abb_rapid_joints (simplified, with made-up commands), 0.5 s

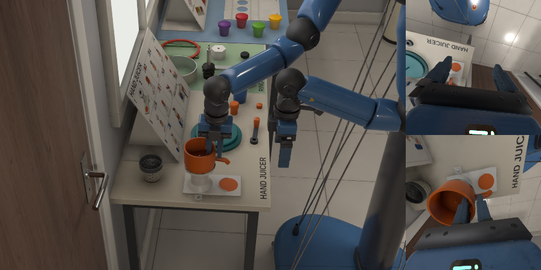R joints -38 28 57 -1 -85 -48, 490 100 918, 1 0 -100, -100 7 -1, 20. L joints -10 -19 127 0 -108 10, 305 176 992, 0 0 -100, 0 100 0, 94. Torso joints 845. Base. Camera 510 1350 1984, 1 -78 -63, -100 -2 1
T_ROB_R: MoveAbsJ [-37.9,27.9,57.1,-0.6,-84.6,-48.2], v10, fine, tool0;
T_ROB_R: g_MoveTo 19.7;
T_ROB_L: MoveAbsJ [-9.9,-19.4,126.9,0.0,-107.6,9.9], v10, fine, tool0;
T_ROB_L: g_MoveTo 94.0;
Set_torso [845.0];
Set_base [0.0,0.0,0.0];

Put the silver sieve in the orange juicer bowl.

T_ROB_R: MoveAbsJ [-37.8,26.9,63.0,-0.6,-89.5,-48.3], v50, fine, tool0;
T_ROB_R: g_MoveTo 27.6;
